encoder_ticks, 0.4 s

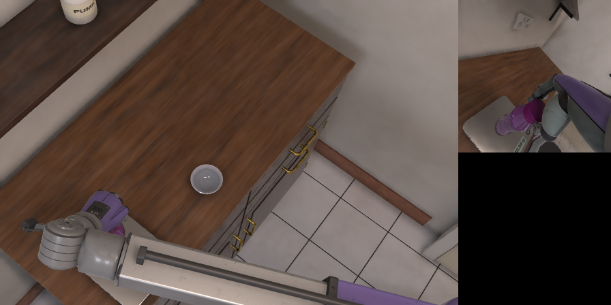R joints -26 97 319 -38 -102 95, 803 248 233, 1 -1 -100, 25 -97 1, 31, tips -6 21 118, 25 62 122, 9 71 122, -8 29 64, -17 31 57. Torso joints 655. Camera 430 435 1335, 22 -39 -90, -79 -61 7
1747,3150,319,1618,884,3132,31,-6,21,118,25,62,122,9,71,122,-8,29,64,-17,31,57,655

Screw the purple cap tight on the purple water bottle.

1747,3158,287,1625,973,2999,20,1,31,118,24,58,120,7,65,120,-8,29,63,-16,31,57,654
